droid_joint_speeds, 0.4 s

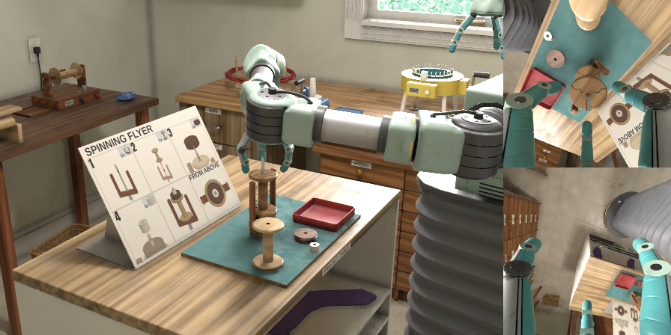R joints 7 125 17 106 -92 124 70, 305 -424 413, 0 0 -100, 0 100 0, 142, tips 0 -82 147, 71 41 147, -71 41 147. L joints 95 32 -85 84 -128 121 87, 560 180 195, 0 0 -100, 25 97 0, 84, tips 0 50 147, 44 -25 146, -43 -25 146. Torso joints 420. Base. Camera -394 1289 745, 62 -70 -36, -75 -67 0

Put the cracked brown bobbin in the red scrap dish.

[0.00, 0.00, 0.00, 0.00, 0.00, 0.00, 0.00, 0.00, 0.000, 0.000, 0.000, 0.000, 0.000, 0.000, 0.000, 0.000, 0.000, -0.10, 0.01, 0.00, 0.01, -0.03, -0.08, 0.04, 0.42, 0.000, 0.000, 0.000, 0.000, -0.002, 0.000, 0.000, 0.000, 0.000, 0.000, 0.000, 0.000, 0.000]
